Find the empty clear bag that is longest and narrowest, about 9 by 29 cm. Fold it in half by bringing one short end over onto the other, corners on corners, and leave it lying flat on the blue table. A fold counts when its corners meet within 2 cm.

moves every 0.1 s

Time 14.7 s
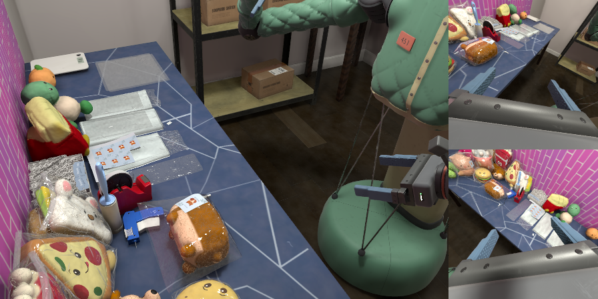C538 R504590532450554433414460533110e527651655 L571631397430541558564501577110e714679368

R501499501 L501499501
R501502501 L501501501
R501508501e500511498 L501508500e497510500
R501517501e500520498 L501517500e497518500
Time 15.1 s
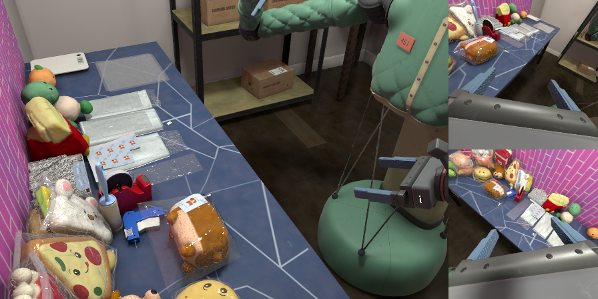C538 R504593532450554433414461532110e528652655 L571634397430541558564501577110e715680369

R501524500e501526499 L500524501e498524500
R500524500e502525500 L500524501e498523501
R501521501e501523499 L501521501e498522500
R501518502e499522498 L501517501e497521498
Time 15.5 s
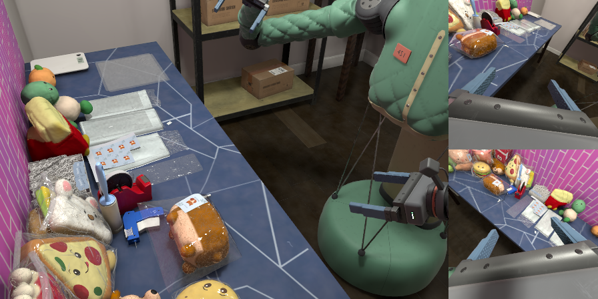C538 R504603532450554433414461532110e529662656 L571644397430540558564501577110e715690369

R501512501e495518495 L501511500e495517496
hold
L501499500
hold
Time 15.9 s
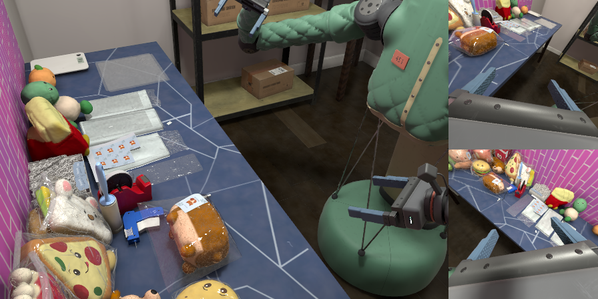C538 R504605532450554433414460533110e527666655 L571646396430541558564501577110e714694368

hold
hold
R495501488502500501495 L488500506499501499491
R489503474505499502486 L475500512498501498478
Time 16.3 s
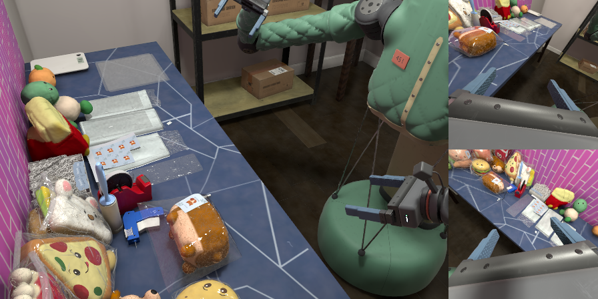C538 R503605529449555434414459532097e526666653 L568646398430542559565501576097e712693367

R483506462507498503500 L466500515497501497500
R481509456508498504491 L463500517497502497486
R480511453509498504500 L462499520497502497500
R481513452510498504490 L462499520497502497485e446501496
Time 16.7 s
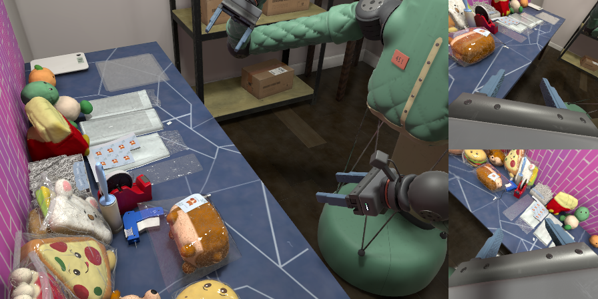C538 R494610510448561439416452524077e516663637 L552647405434547559567501575063e696690362

R481515453510497504500 L462499520496502497500e445502499
R481517455510497504490 L462500521496502497484
R480521457510497504500 L463499522496502497500
R480524458511497504489e490504460 L464500522496503496482
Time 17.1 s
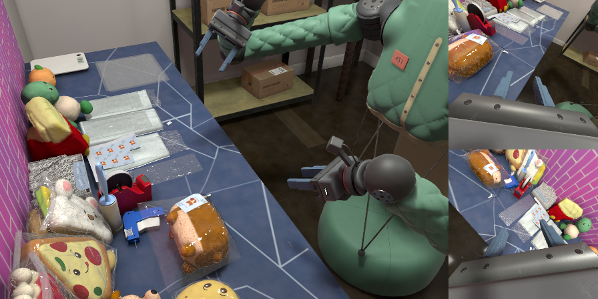C538 R486618491447566447418444512057e508661619 L537648413438553558569501572032e674690362

R481527460511496503500 L464500522496503496500
R481530461512496503487 L464501523496503496482
R481533464512496504500 L466501525495503496500
R481536467513495504487 L467501526495503496495
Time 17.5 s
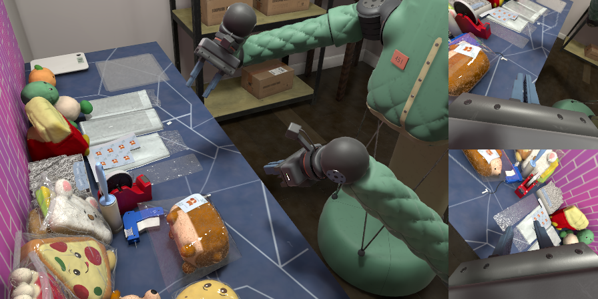C538 R478632475447572456420440497032e505661605 L522649422445560557573501569000e654687364

R481540472514495503500 L469503528495503495500e450495513
R482543477514495502500 L471506528495503495500e454496515
R483547482515494502500 L477517526495504495500e466500514
R483549487515493502500 L483527521496503496500e479505513
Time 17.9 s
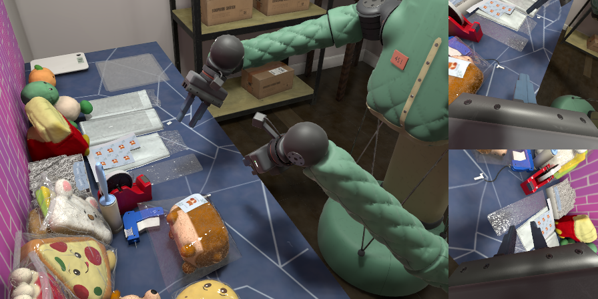C538 R470651465448579468423440478030e504661597 L510654433453568556576500565000e637685369

R486550492514494502500 L489531515e491512512
R489549496511495502500 L493526511499500499500e496513511
R494543498507497501500 L497516507
R496533500
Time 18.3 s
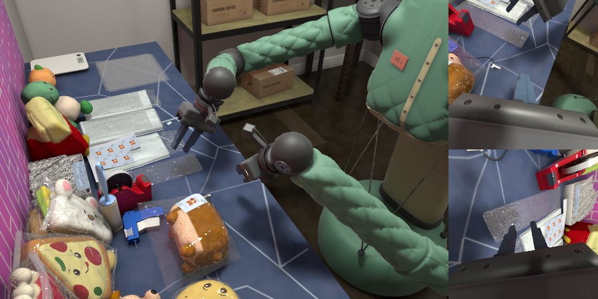C538 R466670463448582476426442465030e505665595 L507664437454570555577500564000e635689372

R499517500
R500505501
hold
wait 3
L500497501
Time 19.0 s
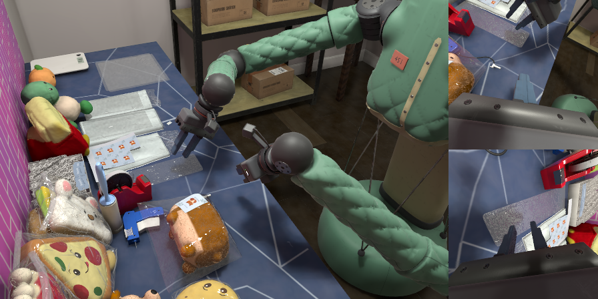C538 R465673463448582476426442465030e506666596 L508664437454570555576500564000e636689372

R501497501 L501497501
hold
hold
hold
R500506500
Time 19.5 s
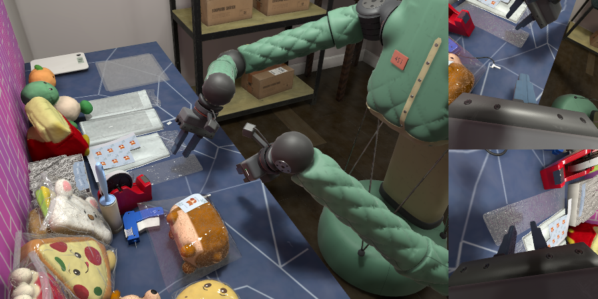C538 R465673464448582476426442465030e506666596 L508663437454570555576500564000e635689372

R499513500
R499515500500501500500
R500513500
R501509500499500501500
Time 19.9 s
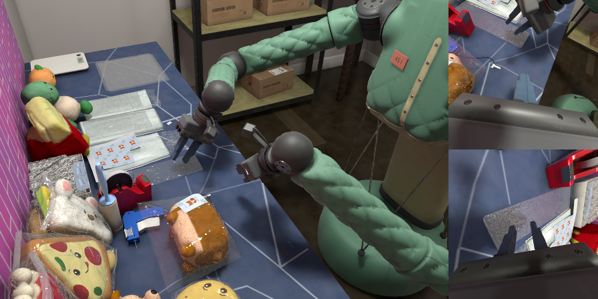C538 R465678463448582476426442466030e507669596 L508663437454570555576500564000e635689372

R501506501
R501502501499500501500
hold
hold
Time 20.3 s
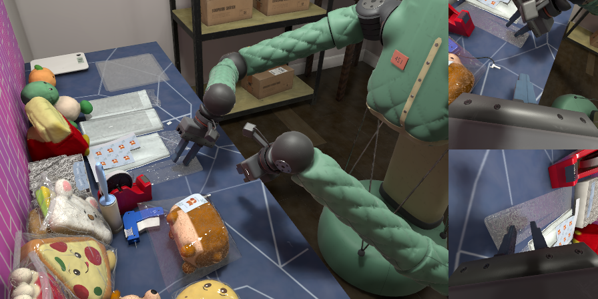C538 R465680463447581475426441466030e507670597 L508663437454570555576500564000e636689372

R509500504500500501500
R518500508499500502500
R528500512499500503500
R533500514498500504500e508513513
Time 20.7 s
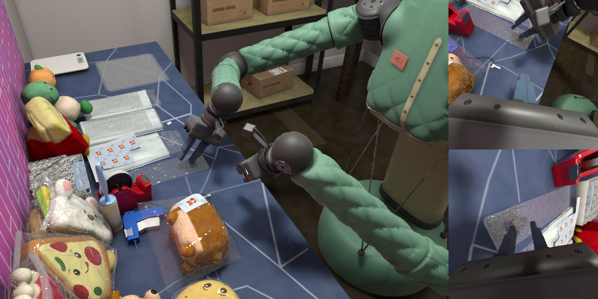C538 R471680466444579474428439467030e508671601 L508663437454570555576500564000e635689372

R537500516498500504500
R538500517498500504500
R538500516499500504500
R537500517499500504500
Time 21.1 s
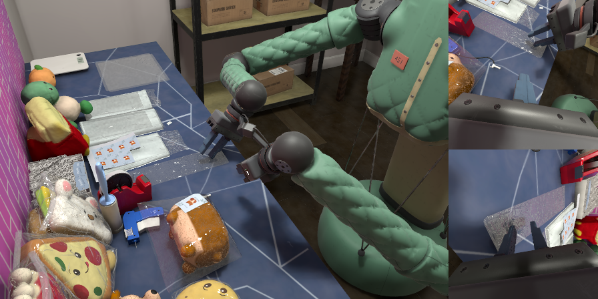C538 R485679472440575472432434469030e511674608 L508663437454570555576500564000e635689372

R537500517499500503500
R535500517498500503500
R529500514
R522500511499500502500
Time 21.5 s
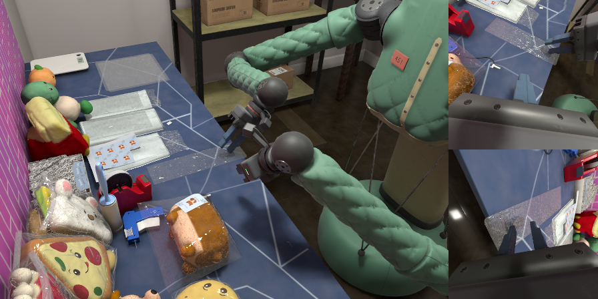C538 R499679479436571471435430470030e513676613 L508663437454570555576500564000e635689372

R513500506
hold
hold
hold
R503495501500500501504
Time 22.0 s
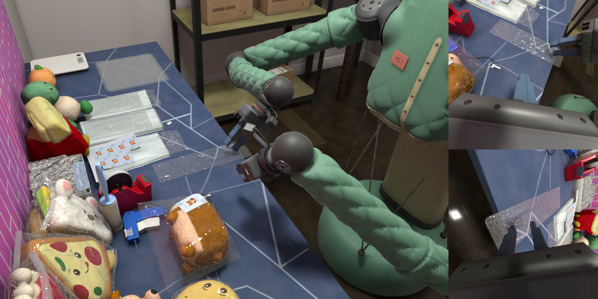C538 R502679480435570470436429471030e514677614 L508663437454570555576500564000e635689372

R506490502499500504510
R512487505497500506500
R518488507496500507500
R518492508497500507500
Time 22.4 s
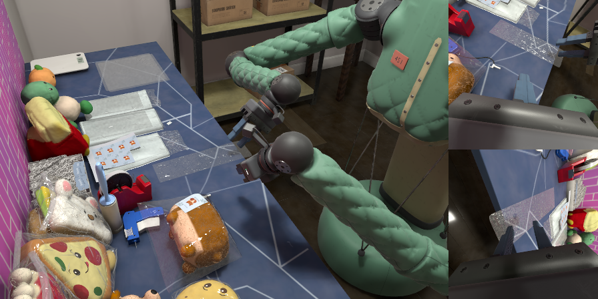C538 R506675482431565468441424473040e514677615 L508663437454570555576500564000e635689372

R514496506498500506500e498493506
R511499504498500505500e489473507
R511499504498500504500e480451507
R512500505498500504500e477439505
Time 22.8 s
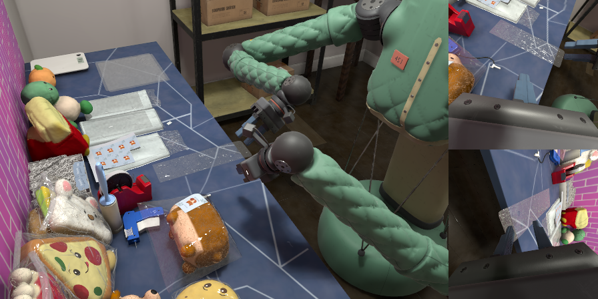C538 R511675484426558466447418476040e510666618 L508663437454570555576500564000e635689372

R511500503498500503500e478437500
R509502502498500503500e480437495
R506504503499500503500e483438491
R506505503499500502500e485436487
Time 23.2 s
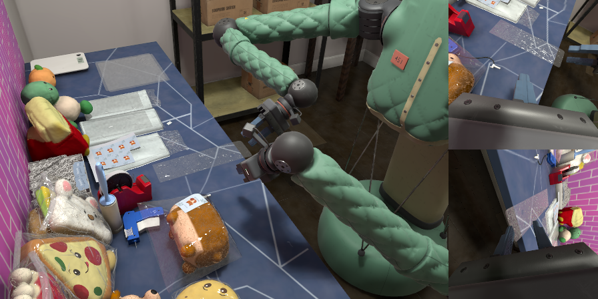C538 R514676485423553465452415478040e502641617 L508664437454570555576500564000e635689372

R507504501499500502500e486435481
R506503503499500502500e490433476 L501498500
R504506503499500502500e493431470
R501508502499500502500e496429464
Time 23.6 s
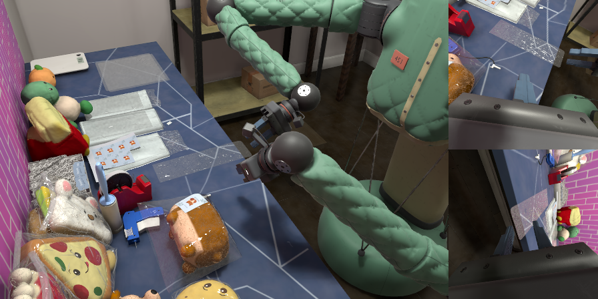C538 R516679486421549464455413480040e497613608 L508663437454570555576500564000e635689372

R501511500500500502500e499426452
R497510500500501502500e502438455
R493507498e503464470
R490504497500501500496e501487489
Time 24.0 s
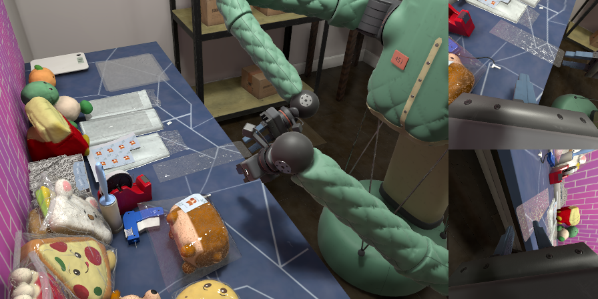C538 R515683486419546463458411481040e498589592 L508663436454570555577500564000e635689372

R490500497
R493498498
hold
hold
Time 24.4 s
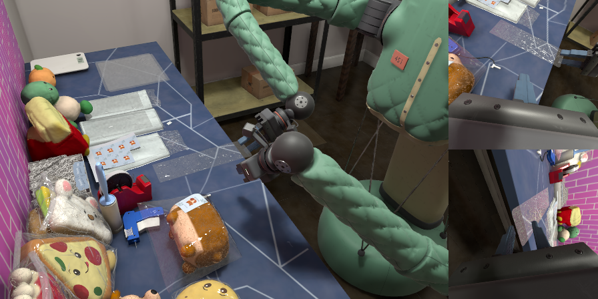C538 R511683485419547464457411481036e498587592 L508663437454570555576500564000e635689372

R501499500500500500478
hold
hold
hold
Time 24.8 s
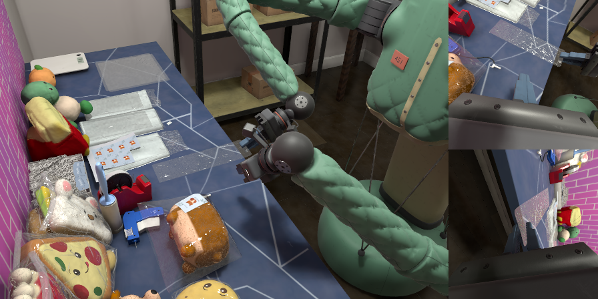C538 R511683484419547464457412481014e498587591 L508663437454570555576500564000e635689372

R501499501500500500486
hold
hold
hold
R501493501503500495500 L490501509502501502500
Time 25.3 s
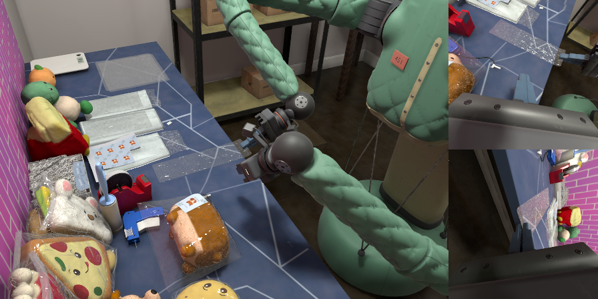C538 R511683484419547464457412481001e498587591 L508663437454570555576500564000e635689372

R501486501505500489500 L479503519504501504500
R501480500507500485500e508472518 L471507528505501505500
R501478500507500483500e510470518 L469510530504500504500
R500476498508500482500e511468516 L469513532503500503500
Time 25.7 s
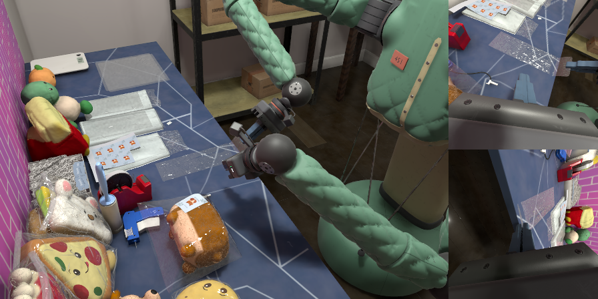C538 R511677484429563469442423474001e501577598 L497667446451564560577500563000e628693379

R499476497508500481500 L471513531502500502500
R500477497508500481500 L477513526
R500478498508500481500 L484511521
R500478498508500482500 L491506512
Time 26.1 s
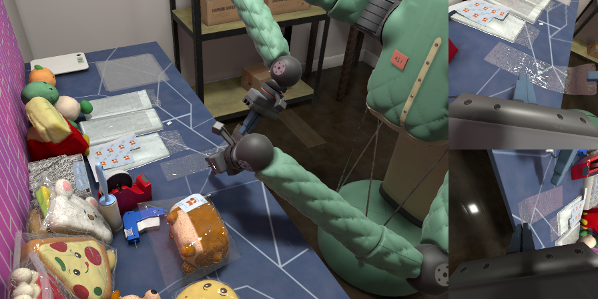C538 R511668483449583477425444466001e506566604 L487672457450562561577500563000e620696387

R500480498508500483500e506486502
R501484498507500486500e503491498
R501487498505500489500e501496498
hold
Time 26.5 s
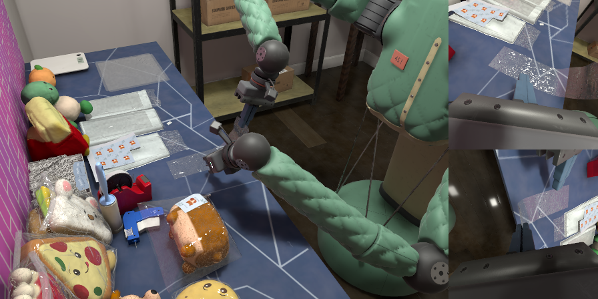C538 R511662482467593485415463462001e508561605 L486673458450562561577500563000e619696388

R501497500501500497500 L501499500
hold
hold
hold
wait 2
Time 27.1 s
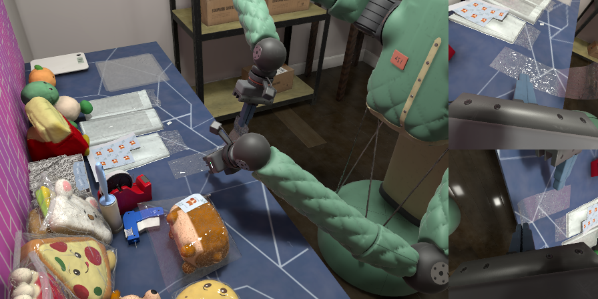C538 R511661482469594486414466462001e508561605 L486673458450562561577500563000e619696388

hold
R502499500
hold
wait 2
L496504505
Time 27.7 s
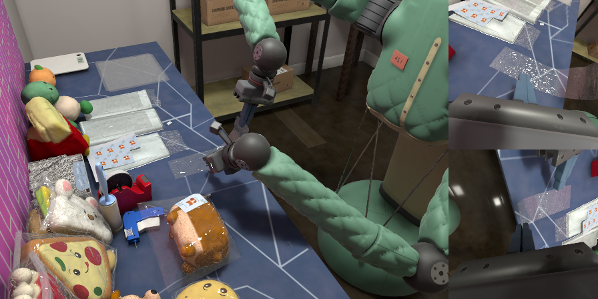C538 R511661482469594486414466462001e508561605 L486673458450562561577500563000e619696388

R501498500 L492509510500501500500
R501497500 L490515513
L492516510
R500494499502500497500 L495515507e497509512
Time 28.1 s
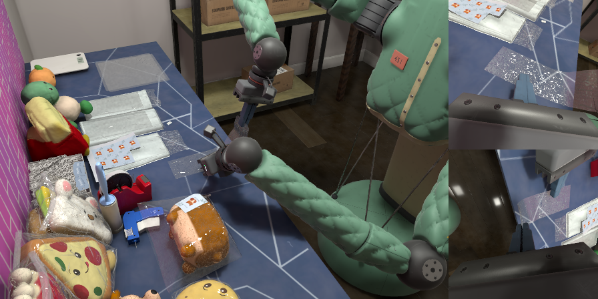C538 R511661482469594486414466461001e508561605 L482680462451562561578500563000e617698391

R498491498503500494500 L498511504
R495486497505500489500 L501505502
R493484497506501485500
R491482495508501483500
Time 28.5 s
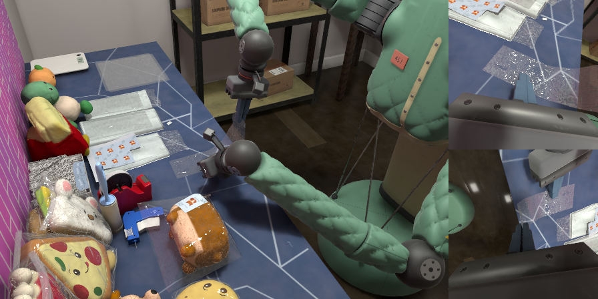C538 R508655481485599493410484460001e508561605 L482682463450562561578500563000e617700393

R489483494508500483500e494508485
R488485493508500482500e493510481
R488488494508500482500
R487493494508500482500
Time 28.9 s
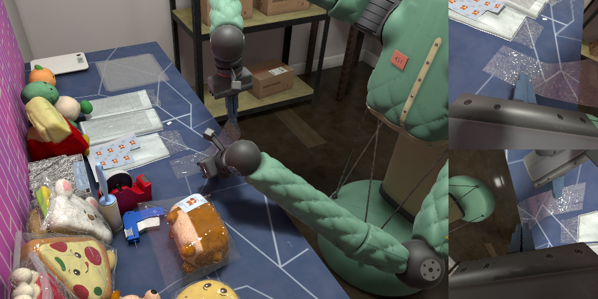C538 R503650479510599505409511460001e506564600 L482682463450562561578500563000e617700393

R486495493508500482500
R485497492508500482500
R484499492508500483500
R483500492507500483500e491521466
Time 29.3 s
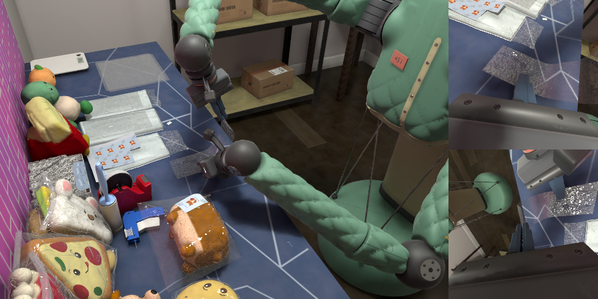C538 R496650476535592515415538463001e502571590 L482682463450562561578500563000e617700393

R481500491507500483500
R477501490508500483500
R474504488508500483500
R470511486507500484500
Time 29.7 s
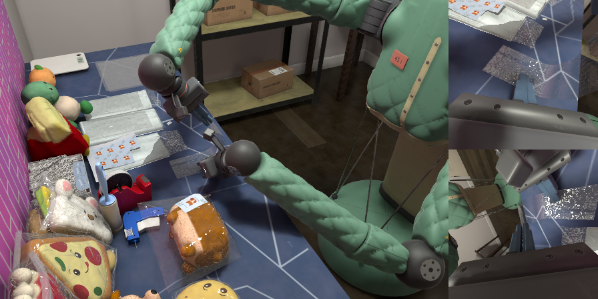C538 R486651471556579524428561468001e500580576 L482682463450562561578500563000e617700393

R466518484507500486500
R466527485506500489500e500542442
R470532486504500493500
R475536489
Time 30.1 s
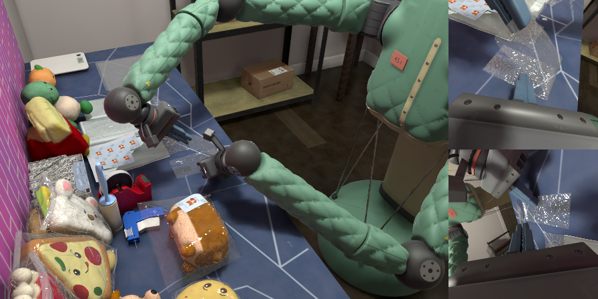C538 R472663465567568529438573473001e499594557 L482682463450561561578500563000e617700393

R479539491
R484536494
R490529496499500502500
R496515498
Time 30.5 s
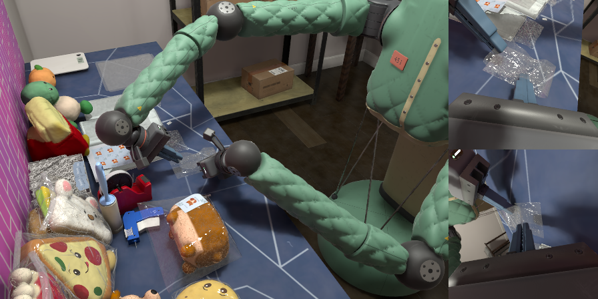C538 R466677462567569529437572472001e500605548 L482682463450561561578500563000e617700393

hold
R501499501
hold
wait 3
R500498502
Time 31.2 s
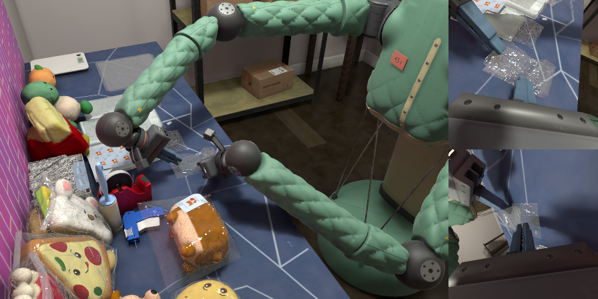C538 R466677462566569528436572472001e500606548 L482682463450561561578500563000e617700393

hold
hold
hold
R501505501500500501500
R501510501
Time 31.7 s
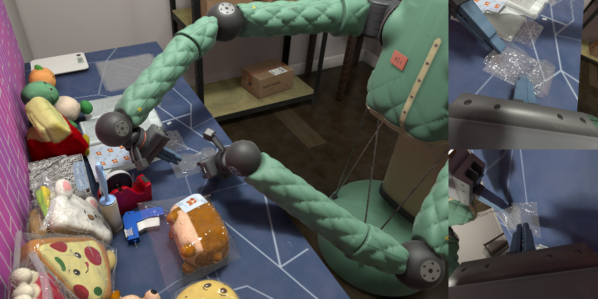C538 R465678462566570528436572472001e500606548 L482682463450562561578500563000e617700393

R501512501500500501500e503513486
R500509500 L500500500
R500504500 L501498499
L502496497499501500500
